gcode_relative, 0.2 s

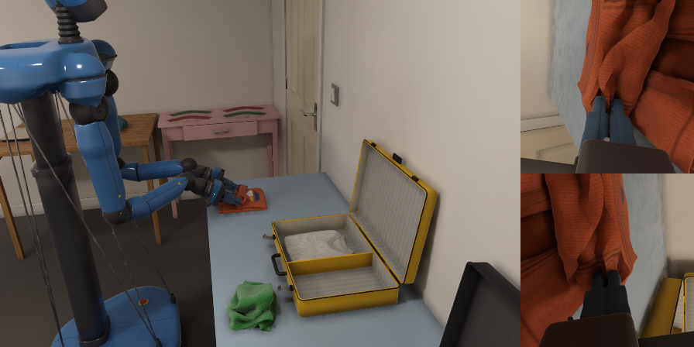R 544 -19 44, 86 -6 -50, 50 -8 86, 3. L 559 108 45, 84 -20 -50, -49 7 -87, 6. Base. Camera 297 -1536 831, 21 89 -40, 97 -24 -4

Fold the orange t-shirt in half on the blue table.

T1 G91 G1 X-3.6 Y-0.2 Z0.9 A0.0 B0.0 C0.0 S0.0
T2 G91 G1 X-3.4 Y0.6 Z0.6 A0.0 B0.0 C0.0 S4.7
